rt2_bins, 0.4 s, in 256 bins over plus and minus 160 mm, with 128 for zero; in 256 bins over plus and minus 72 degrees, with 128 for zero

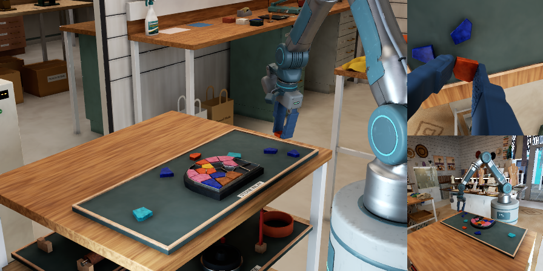R 380 -461 952, 13 -15 -98, 68 -70 20, 32. Base. Camera 134 1070 1516, 29 -89 -35, -95 -30 -1

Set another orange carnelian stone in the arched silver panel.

0 167 196 129 128 128 126 196 128 128 128
